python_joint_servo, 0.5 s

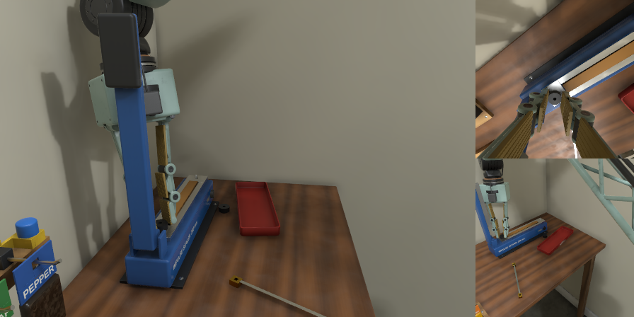R joints 9 57 74 7 61 -150, 909 -97 104, -18 14 -97, -68 -74 2, 26. Torso joints 160. Camera 692 451 400, 13 -94 -32, -99 -14 1
arm.servo_j([0.152, 0.988, 1.300, 0.125, 1.060, -2.621])
arm.gripper.move(0.026)
torso.move(0.160)

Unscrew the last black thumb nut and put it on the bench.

arm.servo_j([0.169, 0.970, 1.346, 0.183, 1.001, -2.514])
arm.gripper.move(0.035)
